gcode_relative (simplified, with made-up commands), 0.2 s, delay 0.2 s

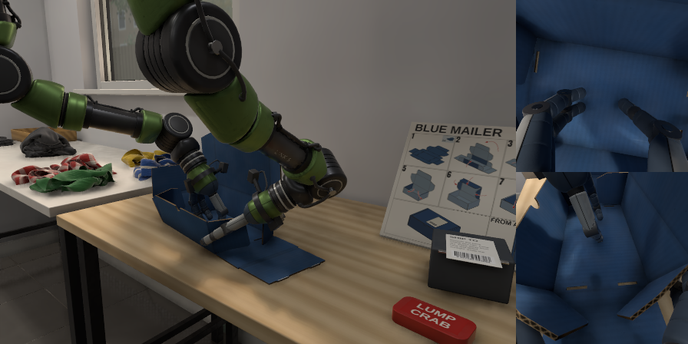R 456 -62 37, 17 75 -63, 99 -14 9, 126, tips 0 -101 128, 12 101 129, -12 91 136. L 469 62 22, 30 4 -95, -4 -100 -5, 45, tips 0 32 145, 12 -31 146, -12 -31 146. Base. Camera -72 -619 330, 70 68 -21, 70 -72 1

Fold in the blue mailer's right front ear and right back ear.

T1 G91 G1 X1.6 Y-1.4 Z0.0
T2 G91 G1 X0.0 Y0.0 Z0.0 A0.0 B0.0 C0.0 S63.1
